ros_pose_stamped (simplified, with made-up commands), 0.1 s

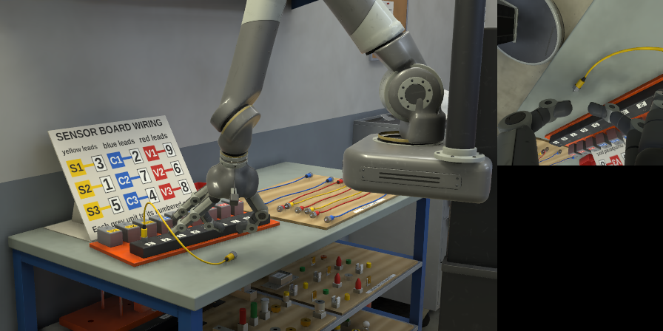R 424 115 72, 16 -25 -96, 91 41 4, 25, tips 0 -25 158, 30 125 157, 0 23 160, -30 125 157. Base. Camera -159 1385 506, 38 -90 -20, -92 -39 1
pose: {position: {x: 0.4241, y: 0.1155, z: 0.0722}, orientation: {x: 0.540, y: 0.828, z: -0.063, w: 0.136}}
gripper: {position: 0.0245}
thumb: {thumb_x: 0.0000, thumb_y: -0.0249, thumb_z: 0.1578}
index: {index_x: 0.0303, index_y: 0.1246, index_z: 0.1571}
middle: {middle_x: 0.0000, middle_y: 0.0230, middle_z: 0.1599}
ring: {ring_x: -0.0303, ring_y: 0.1246, ring_z: 0.1567}
base: {forward: 0.0000, left: 0.0000, turn_left: 0.000}

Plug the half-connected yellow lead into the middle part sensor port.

pose: {position: {x: 0.4240, y: 0.1158, z: 0.0701}, orientation: {x: 0.549, y: 0.822, z: -0.063, w: 0.138}}
gripper: {position: 0.0244}
thumb: {thumb_x: 0.0000, thumb_y: -0.0254, thumb_z: 0.1580}
index: {index_x: 0.0303, index_y: 0.1246, index_z: 0.1572}
middle: {middle_x: 0.0000, middle_y: 0.0232, middle_z: 0.1604}
ring: {ring_x: -0.0303, ring_y: 0.1242, ring_z: 0.1575}
